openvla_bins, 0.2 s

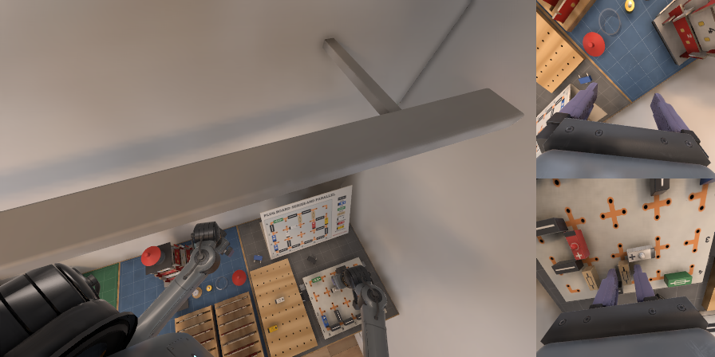R 310 448 863, 0 49 87, -95 27 -15, 30. L -194 278 799, 0 50 87, -84 -46 27, 94. Base. Camera 1020, 0 -49 -87

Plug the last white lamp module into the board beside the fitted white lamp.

112 123 110 128 138 146 81 128 128 128 128 128 128 255 128 128 128
